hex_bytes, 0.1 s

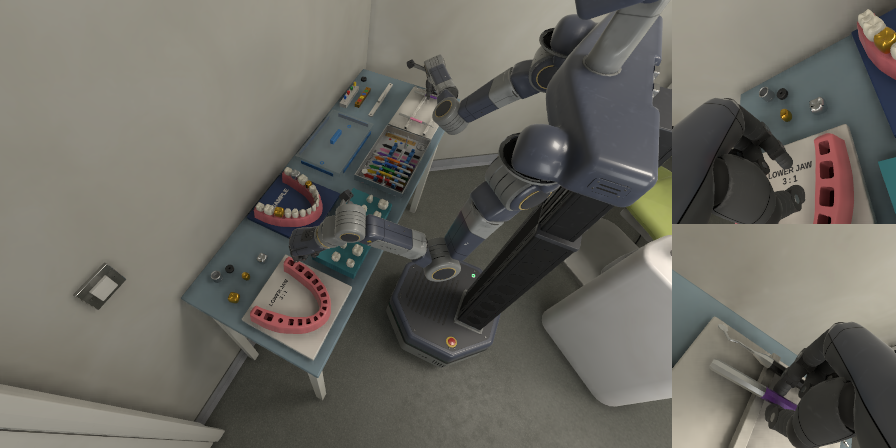R 409 997 1304, 0 100 0, 49 0 87, 1, tips 15 35 124, 16 59 125, 7 44 74, -10 41 66, -21 39 60. L -76 851 451, 0 100 0, 98 0 -21, 8, tips 15 -31 124, 15 -63 125, 6 -44 75, -10 -40 66, -21 -39 60. Base. Camera 1025, 0 84 54, 100 0 0

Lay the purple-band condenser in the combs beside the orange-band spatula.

8008017BF800800800FFF8008008008008008008008008008008008008067F37F6800800800800800800EA1800800800800800800800800800800800800800800800800800800
